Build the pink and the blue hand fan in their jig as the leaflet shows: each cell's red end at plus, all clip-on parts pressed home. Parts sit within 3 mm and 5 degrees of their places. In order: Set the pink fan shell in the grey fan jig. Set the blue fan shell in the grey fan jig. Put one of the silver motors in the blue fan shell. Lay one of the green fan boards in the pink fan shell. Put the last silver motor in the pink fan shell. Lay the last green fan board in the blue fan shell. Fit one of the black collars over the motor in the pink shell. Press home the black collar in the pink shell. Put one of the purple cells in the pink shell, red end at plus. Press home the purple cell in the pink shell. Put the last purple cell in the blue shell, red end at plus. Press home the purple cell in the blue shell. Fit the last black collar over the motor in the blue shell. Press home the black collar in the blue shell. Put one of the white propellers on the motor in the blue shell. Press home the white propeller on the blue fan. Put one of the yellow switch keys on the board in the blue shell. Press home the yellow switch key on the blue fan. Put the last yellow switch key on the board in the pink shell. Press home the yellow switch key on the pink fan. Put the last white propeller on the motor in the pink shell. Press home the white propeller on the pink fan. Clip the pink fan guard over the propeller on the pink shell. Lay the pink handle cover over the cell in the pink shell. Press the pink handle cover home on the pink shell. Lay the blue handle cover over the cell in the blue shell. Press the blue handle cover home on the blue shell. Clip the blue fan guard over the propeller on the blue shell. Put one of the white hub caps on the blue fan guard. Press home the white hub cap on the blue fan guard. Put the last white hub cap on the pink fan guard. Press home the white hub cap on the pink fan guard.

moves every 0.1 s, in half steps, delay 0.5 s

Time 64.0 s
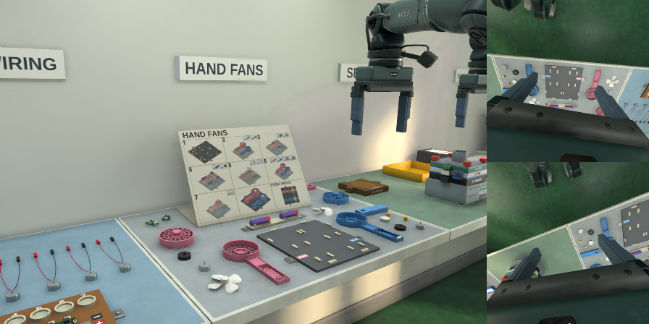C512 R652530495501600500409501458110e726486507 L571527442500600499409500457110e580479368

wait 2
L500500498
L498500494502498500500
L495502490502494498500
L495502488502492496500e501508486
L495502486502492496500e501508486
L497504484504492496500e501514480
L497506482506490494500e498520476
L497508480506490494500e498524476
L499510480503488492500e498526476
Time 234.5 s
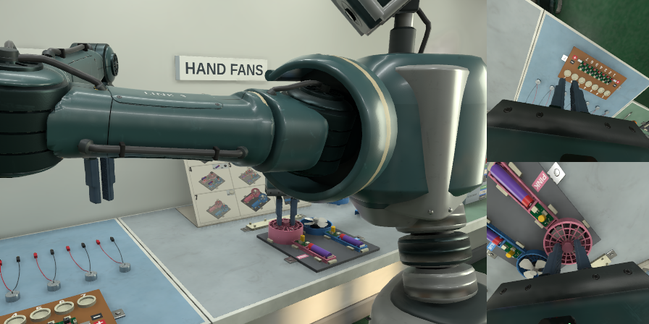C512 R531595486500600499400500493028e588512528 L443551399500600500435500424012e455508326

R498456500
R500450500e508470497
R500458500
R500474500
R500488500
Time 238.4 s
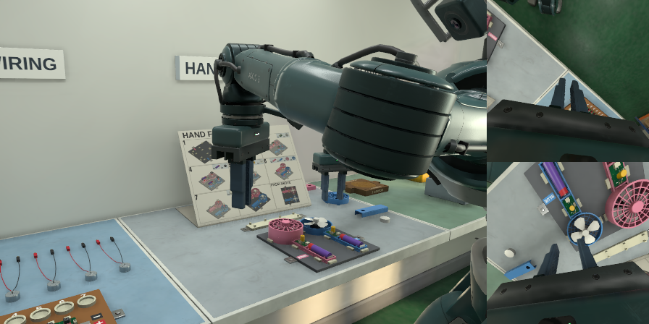C512 R566583505501600499403500477040e616506557 L502551395500600500456500410012e531508327

R514502553500564500500e542504501
R514502551500564500500
R514502549500564500500
R515504547500564500500
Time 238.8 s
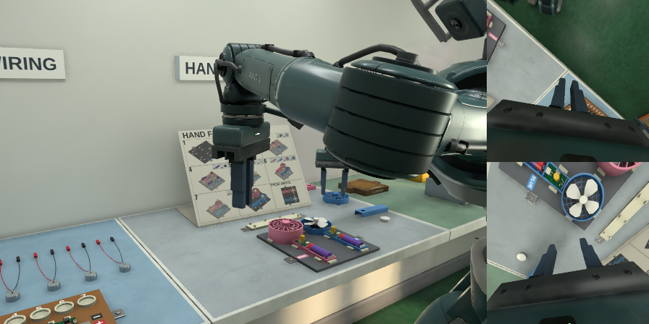C512 R569583519500600498402500520046e630508560 L502551395500600500456500410012e531508327

R513504547500564500500
R513502545502564500500
R513502545502564498500
R513502543500564500500
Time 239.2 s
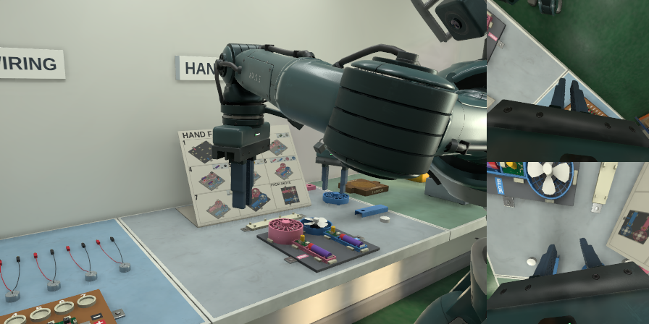C512 R572584530500600499422500563046e639509561 L502551395500600500456500410012e531508327

R511504543500564500500
R511504543500564500500e516498497
R511502543500564500500
R511502543500564500500
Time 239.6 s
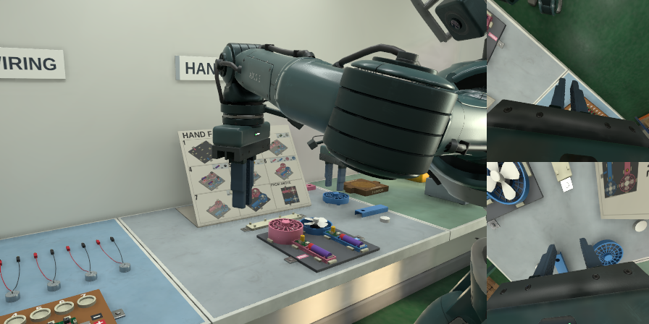C512 R575585539499600499455500589046e646511561 L502551395500600500456500410012e531508327

R511504543500564500500
R507502544500564500500
R507502544500564500500
R507504544500562500500
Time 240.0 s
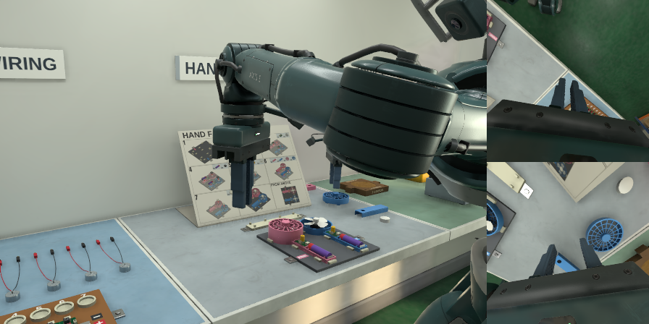C512 R577586550500600500508500600046e650512560 L502551395500600500456500410012e531508327

R505504544500564500500
R503504544500564500500
R501504546500564500500
R499504546500564500500e486494501
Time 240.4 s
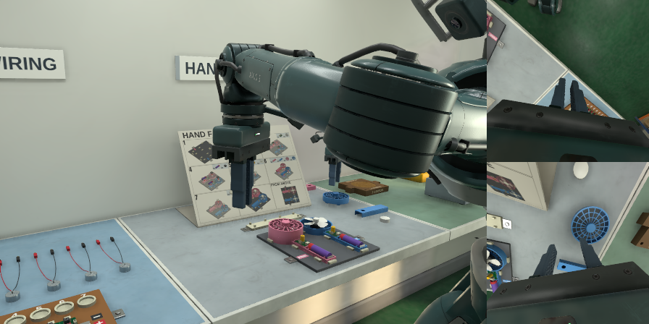C512 R579586559500600500554500584046e652513560 L502551395500600500456500410012e531508327

R495504546500564500500e482492503
R494504549500564500500e478494504
R492506549500564500500
R486506549502564500500
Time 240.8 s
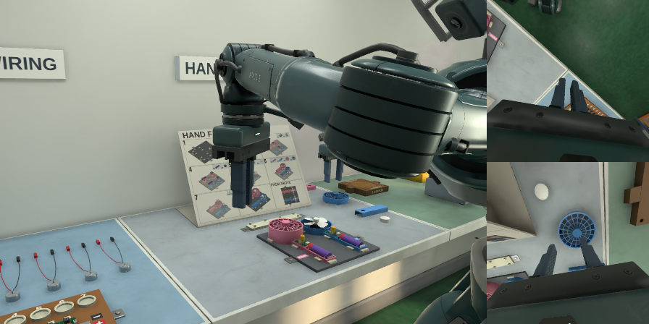C512 R580587569500600500587500550046e653514560 L502551395500600500456500410012e531508327

R479506548500562500500
R471506548500564500500
R465508547500564500500
R459508545500564500500
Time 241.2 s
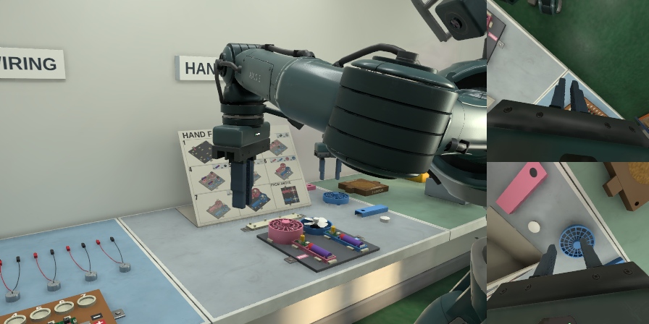C512 R579588579500600499600500504046e649512560 L502551395500600500456500410012e531508327

R453510548500560500500
R451514548500556500500
R457516543500544500500
R466518535502530502500
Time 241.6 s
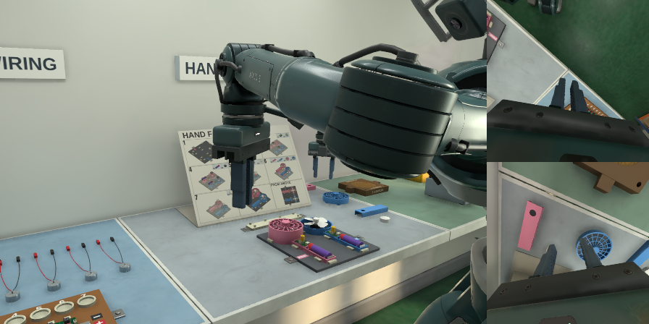C512 R575589590501600500590499457046e641513561 L502551395500600500456500410012e531508327

R478516522502516502500
R489514513
R494508506
R498504504
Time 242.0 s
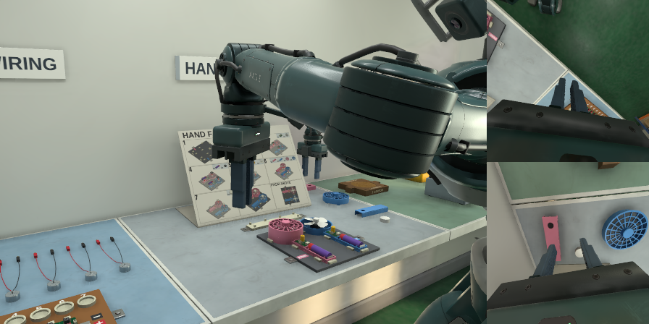C512 R565592600501600499562499422046e625515560 L502551395500600500456500410012e531508327

hold
hold
hold
R498512500
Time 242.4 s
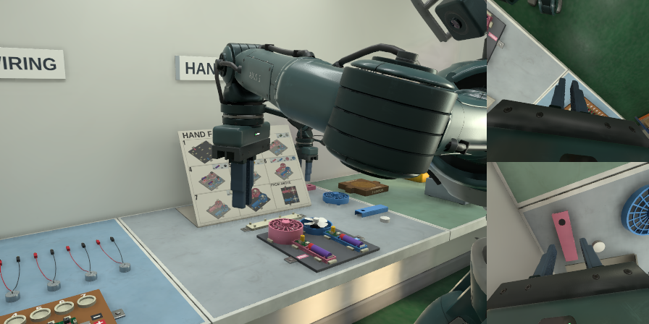C512 R559595605500600500550500413046e614519557 L502551395500600500456500410012e531508327

R496524500
R496536498
R498540500
R500534500
R500522500
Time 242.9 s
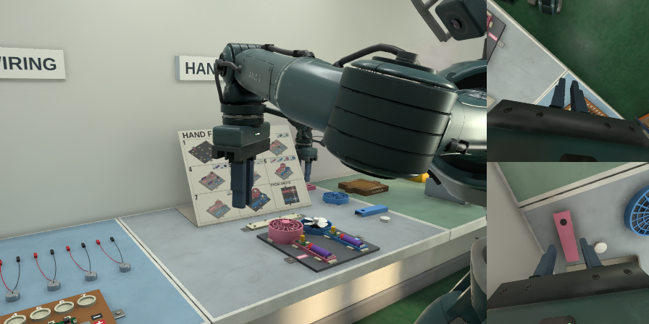C512 R559596605500600500550500414046e613520557 L502551395500600500456500410012e531508327

R500510500
hold
hold
hold
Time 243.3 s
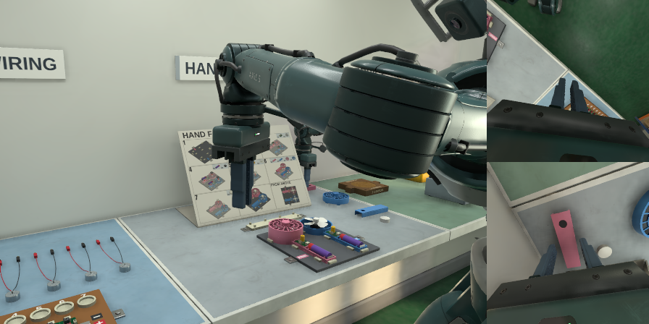C512 R559602605500600500551500414046e610524556 L502551395500600500456500410012e531508327

hold
R500500500500500498482
hold
R500502500500500500500
hold
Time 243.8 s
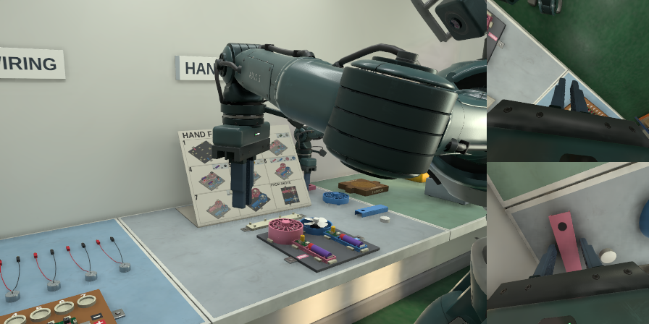C512 R558605605500600500551500414046e609526555 L502551395500600500456500410012e531508327

R502490500
R502470500500496500500
R503444492500492500500
R511422479500486500500
R523418460500480500500e576434521 Le500500500
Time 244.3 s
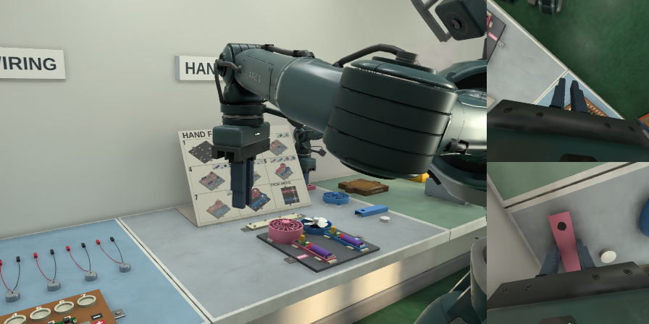C512 R558605605500600500551500414032e609526555 L502551395500600500456500410012e531508327

R536432439500476500500
R544456421498474500500
R547476408498472500500
R545490400498468498500
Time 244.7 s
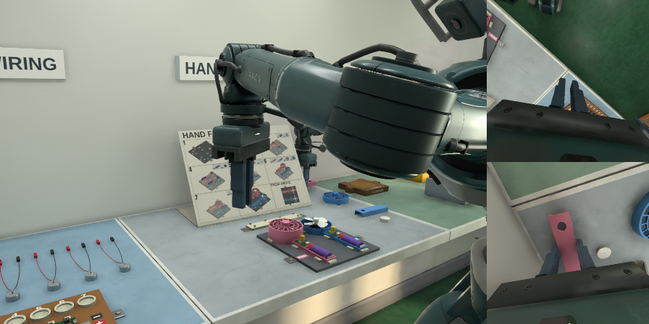C512 R559599605500600500553500415031e613522557 L502551395500600500456500410012e531508327

R536498395498466498500
R522502392498464498500
R510502389500462500500
R498500388500460500500
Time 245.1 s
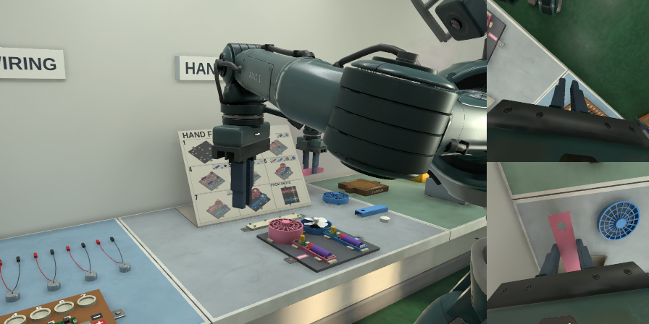C512 R566585593500600501566501425031e632510561 L502551395500600500456500410012e531508327

R488500389498460500500e484490501
R478502389498460498500
R472500392498460498500
R468500394498460500500
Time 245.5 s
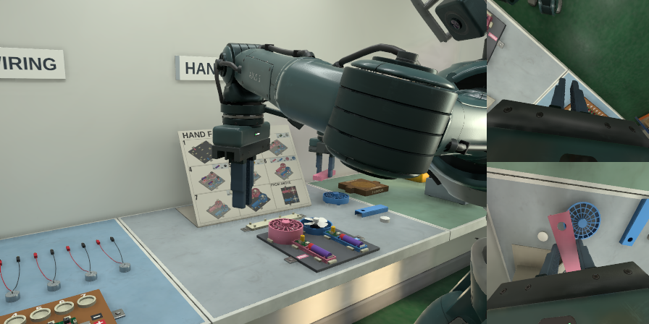C512 R574584571500600500583500444031e647511560 L502551395500600500456500410012e531508327

R464500394498460500500
R462500396500460500500e413486494
R462500394500460500500e405484487
R462500394498462500500e402482479
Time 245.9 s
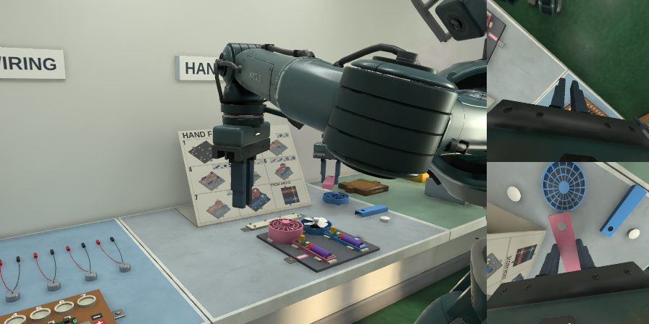C512 R573584547500600500596500471031e644509561 L502551395500600500456500410012e531508327

R462500394498464500500
R462500394498466502500
R462500396498468500500
R462502396498470500500
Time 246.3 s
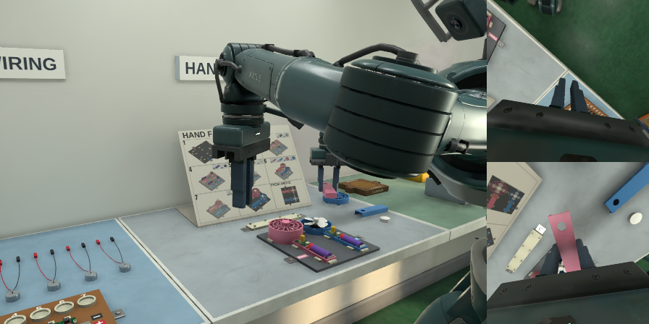C512 R566583524501600500600499500031e628507560 L502551395500600500456500410012e531508327

R462508396500472500500
R464514398500474500500
R467520404498478502500e421512432
R472530422498484502500
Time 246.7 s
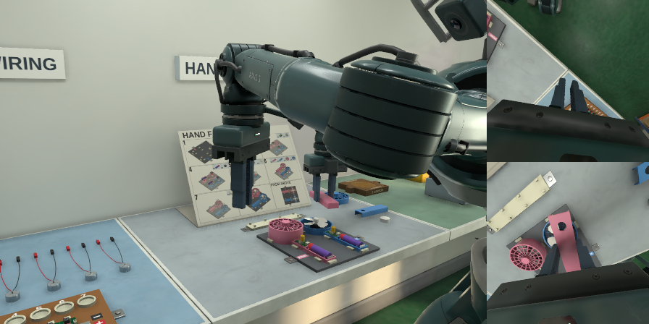C512 R559584504501600500597499525031e606504554 L502551395500600500456500410012e531508327

R480536445500490500500
R488534467500494500500
R493526484
R498516494
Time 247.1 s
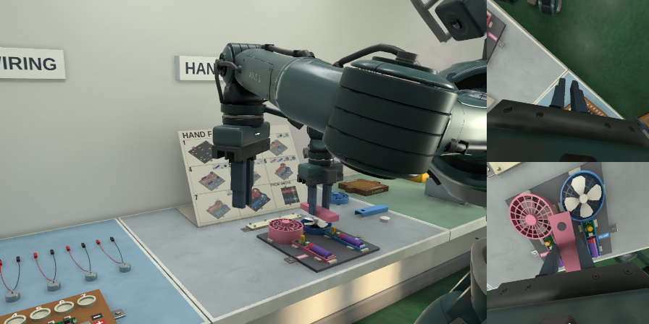C512 R551585478502600500588499548031e586506541 L502551395500600500456500410012e531508327

R500508498
hold
hold
hold
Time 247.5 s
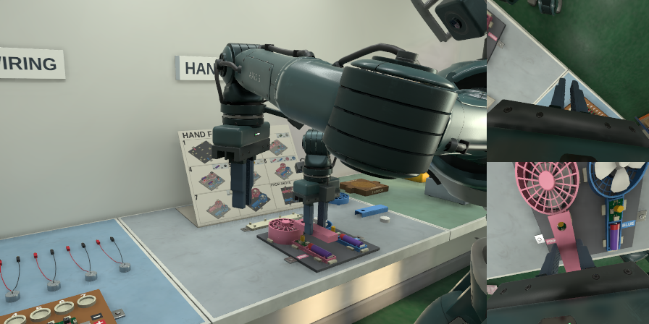C512 R547592465502600500583499555031e575510530 L502551395500600500456500410012e531508327

hold
R500508500
R500514500
R500520498
